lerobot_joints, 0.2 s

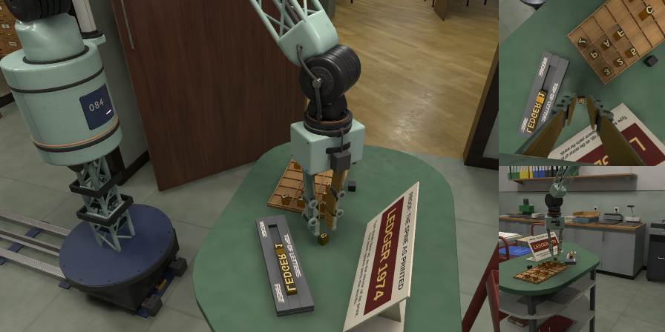R joints 14 63 78 -2 38 34, 941 -236 61, 2 -3 -100, 72 69 0, 30. Torso joints 249. Camera 1049 -858 647, -33 75 -57, 93 37 -6
{"j1.pos": 14.1, "j2.pos": 62.8, "j3.pos": 77.8, "j4.pos": -2.0, "j5.pos": 37.9, "j6.pos": 33.6, "grip.pos": 17, "t1.pos": 248.6}

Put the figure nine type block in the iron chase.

{"j1.pos": 14.5, "j2.pos": 63.3, "j3.pos": 76.7, "j4.pos": -0.3, "j5.pos": 39.6, "j6.pos": 19.2, "grip.pos": 17, "t1.pos": 248.6}
